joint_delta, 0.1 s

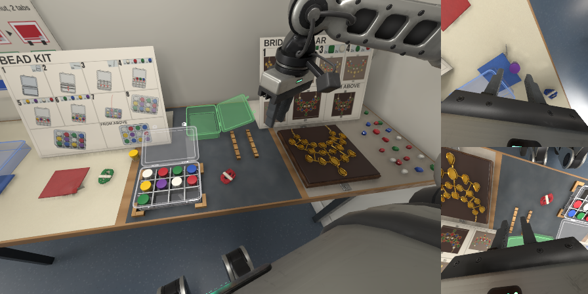R joints 107 71 -95 123 -79 96 -139, 351 -279 174, 0 0 -100, -20 98 0, 26. L joints 101 55 -119 52 -72 78 -156, 515 504 76, 0 0 -100, -50 87 0, 46. Torso joints 310. Base. Head -23 49. Camera 112 -31 430, 61 -26 -75, -39 -92 0

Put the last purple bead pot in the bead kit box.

L494499500498500495499500 B500500500
